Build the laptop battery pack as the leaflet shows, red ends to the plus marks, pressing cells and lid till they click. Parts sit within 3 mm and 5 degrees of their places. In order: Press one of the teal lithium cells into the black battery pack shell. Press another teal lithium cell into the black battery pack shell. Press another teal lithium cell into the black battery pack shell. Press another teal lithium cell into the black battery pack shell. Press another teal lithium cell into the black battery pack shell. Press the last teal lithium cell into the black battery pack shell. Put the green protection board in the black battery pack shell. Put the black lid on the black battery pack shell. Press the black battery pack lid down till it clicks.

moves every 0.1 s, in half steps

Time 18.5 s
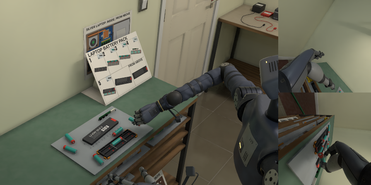C533 R512761582431562537453500412006t516532624i516559625m507545563r490541557l478541551e622707623 L504698436442517580581523554096t515512623i521394624m504394625r487393622l472396602e592766405

R494496493500470502500
R497496497500480500500
R500498498500484500500
R500500498500484500500
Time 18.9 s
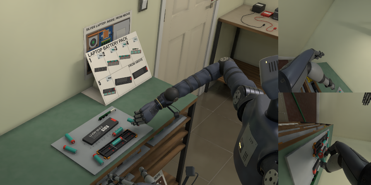C533 R511760580425561526468501405006t516532624i516559625m507545563r490542556l478542551e620701624 L504698436442517580581523554096t515512623i521394624m504394625r487393622l472396602e592766405

R497498497500484500500
R495498495500482500500
R496498493500480500500
R496498493500478500500
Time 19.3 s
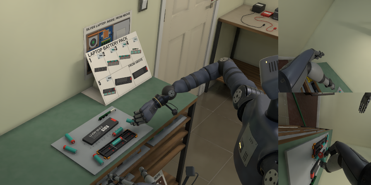C533 R510760579422561515482500402006t516532624i516559625m507545563r490542556l478542551e619702624 L504698436442517580581523554096t515512623i521394624m504394625r487393622l472396602e592766405

R497498495500474498500
R494498493499468496500t500514495r500501500
R492498492499464496500
R489496490499462494500
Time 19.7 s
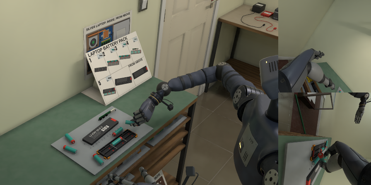C533 R509759577422563497504500400006t516532624i516559625m507545563r490543556l478542551e617709623 L504698436442517580581523554096t515512623i521394624m504394625r487393622l472396602e592766405

R490498492500462492500
R490500492504462491500
R489502490504462491500
R489500490503462489500
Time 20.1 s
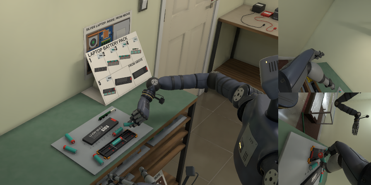C533 R507759575430567476532500405006t516532624i516559625m507545563r490543556l478542551e607720618 L504698436442517580581523554096t515512623i521394624m504394625r487393622l472396602e592766405

R489502490505464486500
R489502490509464485500
R489504490509464487500
R489504490509466487500
